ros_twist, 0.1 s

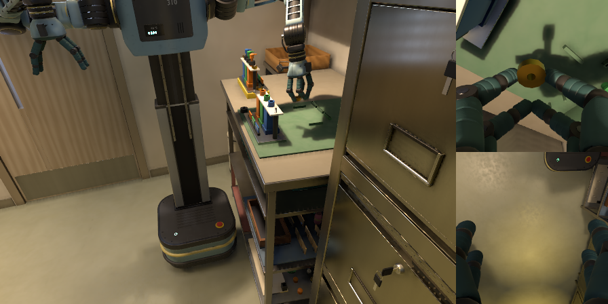R 303 -329 1209, 0 0 -100, 0 100 0, 112, tips 19 -66 131, 19 66 131, -19 66 131, -19 -66 131. L 332 453 1014, 17 12 -98, -55 83 1, 23, tips 19 19 130, 19 -20 131, -19 -6 127, -19 6 127. Base. Camera 1253 -18 1402, -84 16 -52, 22 97 -6

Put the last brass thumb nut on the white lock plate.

right_twist: {linear: {x: 0.000, y: 0.000, z: 0.000}, angular: {x: 0.00, y: 0.00, z: 0.00}}
right_gripper: {position: 0.112}
right_thumb: {thumb_x: 0.000, thumb_y: 0.000, thumb_z: 0.000}
right_index: {index_x: 0.000, index_y: 0.000, index_z: 0.000}
right_middle: {middle_x: 0.000, middle_y: 0.000, middle_z: 0.000}
right_ring: {ring_x: 0.000, ring_y: 0.000, ring_z: 0.000}
left_twist: {linear: {x: 0.123, y: -0.224, z: 0.061}, angular: {x: -0.01, y: 0.00, z: -0.27}}
left_gripper: {position: 0.008}
left_thumb: {thumb_x: 0.000, thumb_y: 0.000, thumb_z: 0.000}
left_index: {index_x: 0.000, index_y: 0.000, index_z: 0.000}
left_middle: {middle_x: 0.000, middle_y: 0.000, middle_z: 0.000}
left_ring: {ring_x: 0.000, ring_y: 0.000, ring_z: 0.000}
cmd_vel: {linear: {x: 0.000, y: 0.000}, angular: {z: 0.00}}
